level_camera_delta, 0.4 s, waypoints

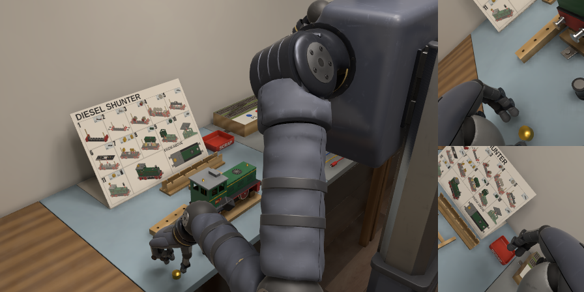R 183 442 1260, 0 100 0, -93 0 37, 78, tips 15 0 124, 24 93 126, 7 93 126, -10 40 66, -21 39 59. L -100 729 758, 0 100 0, 73 0 -68, 34, tips 15 -22 124, 23 -71 125, 6 -72 125, -10 -40 66, -21 -39 60. Base. Camera 774, 0 48 88, 100 0 0

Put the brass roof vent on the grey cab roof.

R500500500500500500501t500499500i500500500m500500500r500500499l500500500 L500532500500500500499t500500500i500501500m500500500r499500500l500500500 B500500500
